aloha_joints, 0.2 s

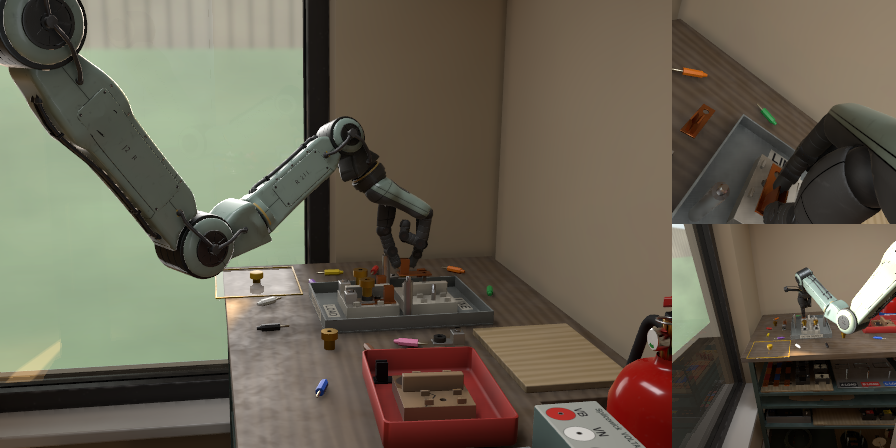R joints -30 30 90 -22 -89 31, 683 274 90, 0 -2 -100, 99 -12 1, 3, tips 20 41 148, 22 71 150, 8 54 76, -14 52 68. Torso joints 640. Base. Camera 219 -1144 500, 22 95 -22, 97 -23 0
[-0.523, 0.524, 1.570, -0.388, -1.558, 0.536, 0.02, 0.020, 0.041, 0.148, 0.022, 0.071, 0.150, 0.008, 0.054, 0.076, -0.014, 0.052, 0.068, 0.640, 0.000, 0.000, 0.000]

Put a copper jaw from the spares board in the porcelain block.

[-0.520, 0.525, 1.561, -0.387, -1.549, 0.537, 0.00, 0.022, 0.053, 0.144, 0.024, 0.059, 0.146, 0.008, 0.054, 0.076, -0.014, 0.052, 0.068, 0.640, 0.000, 0.000, 0.000]
